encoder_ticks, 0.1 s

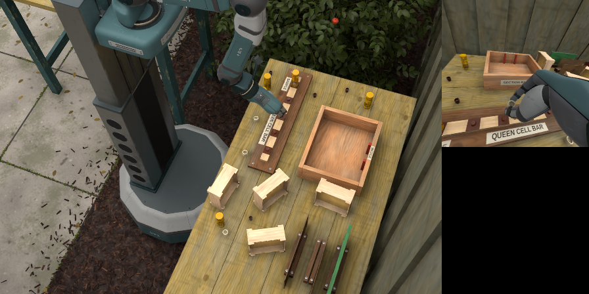R joints -2 74 124 -64 43, 477 49 97, 25 42 -87, 86 -51 0, 6, tips 16 32 125, 16 60 126, 7 44 68. Torso joints 940. Camera 800 -906 1662, -25 42 -87, 92 39 -8
2025,2891,3461,1321,2533,6,16,32,125,16,60,126,7,44,68,940

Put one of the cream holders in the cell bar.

1944,2916,3432,1321,2543,0,15,37,123,16,55,125,7,44,68,940
